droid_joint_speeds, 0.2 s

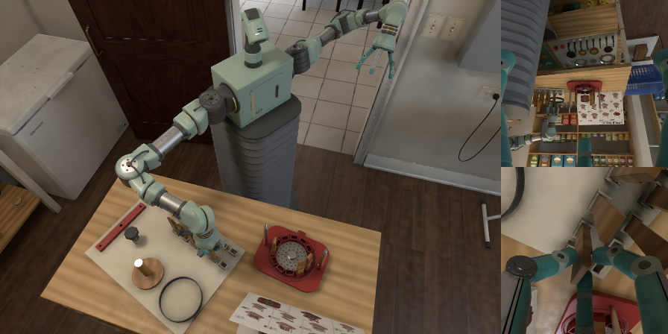R joints 82 85 -94 109 -123 94 70, 361 -494 121, -1 0 -100, -26 96 0, 19, tips 0 -17 147, 15 9 146, -16 9 147. L joints 110 106 -77 109 -99 129 22, 257 466 363, 22 -54 -82, 65 71 -29, 142, tips 0 82 147, 71 -41 147, -71 -41 147. Torso joints 491. Base. Camera 845 -632 1279, -47 34 -81, 62 78 -4

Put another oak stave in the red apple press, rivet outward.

[0.00, 0.00, 0.00, 0.00, 0.00, 0.00, 0.00, 0.92, 0.000, 0.016, 0.000, -0.012, -0.006, 0.000, 0.012, -0.009, 0.000, 0.00, 0.00, 0.00, 0.00, 0.00, 0.00, 0.00, 0.00, 0.000, 0.000, 0.000, 0.000, 0.000, 0.000, 0.000, 0.000, 0.000, 0.000, 0.000, 0.000, 0.00]
